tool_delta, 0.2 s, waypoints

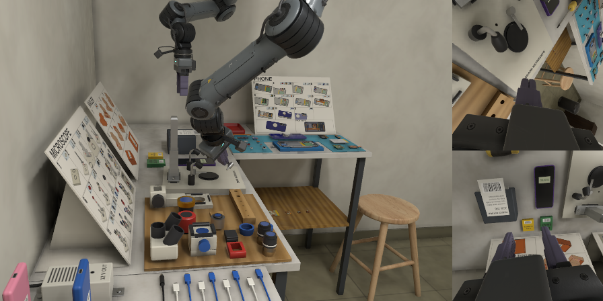R -150 253 1477, 0 100 0, 29 0 -96, 46. L 9 401 1154, 21 74 63, 61 -61 51, 0. Base. Camera 515, 2 31 95, 100 -5 0

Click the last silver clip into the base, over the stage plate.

R505512501500500501473 L517522500481515485501 B500500500
